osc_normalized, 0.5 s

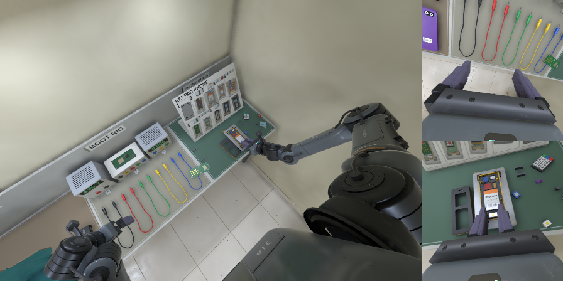R 361 -432 38, 73 1 -68, 1 -100 0, 24. L 370 270 227, 12 -10 -99, 9 -99 11, 94. Base. Head -40 66. Camera 206 -38 891, 31 -26 -91, -64 -77 0

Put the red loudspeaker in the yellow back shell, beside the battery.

[-0.003, -0.002, 0.105, 0.000, 0.000, 0.000, 0.49, 0.000, 0.000, 0.000, 0.000, 0.000, 0.000, -1.00, 0.000, 0.000, 0.000, 0.000, 0.000]
